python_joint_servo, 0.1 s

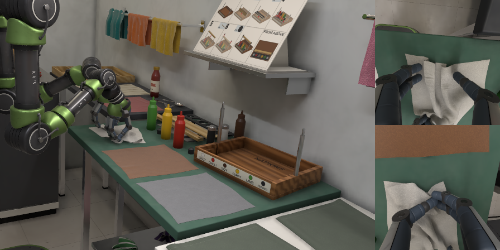R joints -27 -8 127 -17 -84 -157, 421 -85 17, -1 0 -100, -100 1 1, 0, tips 0 -7 141, 12 -2 144, -12 4 144. L joints -27 -4 125 -17 -85 -157, 440 75 26, 0 0 -100, 100 0 0, 60, tips 0 39 145, 12 -38 147, -12 -38 147. Torso joints 559. Base. Camera -183 -1454 532, 53 80 -28, 84 -53 10
right.servo_j([-0.466, -0.131, 2.222, -0.296, -1.463, -2.734])
right.gripper.move(0.000)
right.move_thumb(0.000, -0.007, 0.141)
right.move_index(0.012, -0.002, 0.144)
right.move_middle(-0.012, 0.004, 0.144)
left.servo_j([-0.467, -0.067, 2.186, -0.294, -1.481, -2.747])
left.gripper.move(0.060)
left.move_thumb(0.000, 0.039, 0.145)
left.move_index(0.012, -0.038, 0.147)
left.move_middle(-0.012, -0.038, 0.147)
torso.move(0.559)
base.move(0.000, 0.000, 0.000)

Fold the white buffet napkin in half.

right.servo_j([-0.463, -0.132, 2.214, -0.292, -1.455, -2.734])
right.move_thumb(0.000, 0.006, 0.135)
right.move_index(0.012, -0.015, 0.137)
right.move_middle(-0.012, -0.008, 0.139)
left.servo_j([-0.467, -0.075, 2.170, -0.295, -1.459, -2.740])
left.gripper.move(0.061)
